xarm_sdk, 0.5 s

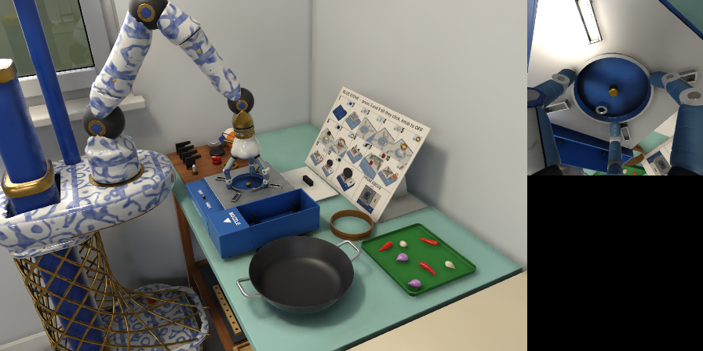R 427 -138 86, 3 -1 -100, 100 1 3, 104, tips 0 -65 146, 50 29 146, -48 28 146. Base. Camera 54 -1198 738, 32 81 -50, 92 -39 -5
arm.set_servo_cartesian([427.2, -137.8, 86.3, 178.3, 0.9, 90.8])
arm.set_gripper_position(620)
arm.move_thumb(0.0, -65.3, 146.2)
arm.move_index(50.4, 29.4, 146.4)
arm.move_middle(-48.3, 28.0, 146.3)
base.move(0.0, 0.0, 0.0)

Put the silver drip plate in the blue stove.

arm.set_servo_cartesian([428.8, -138.1, 79.2, 179.8, -0.5, 91.0])
arm.set_gripper_position(533)
arm.move_thumb(0.0, -49.5, 147.5)
arm.move_index(32.1, 17.3, 145.4)
arm.move_middle(-30.7, 17.5, 145.0)
base.move(0.1, 0.0, 0.0)
